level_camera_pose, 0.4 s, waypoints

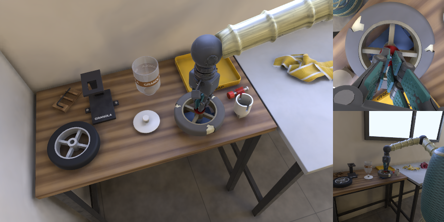R 81 713 519, 0 100 -2, -76 1 65, 8. Camera 1612, -5 82 56, 100 6 0
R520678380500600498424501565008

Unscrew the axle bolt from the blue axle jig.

R519678381500600499401500488000
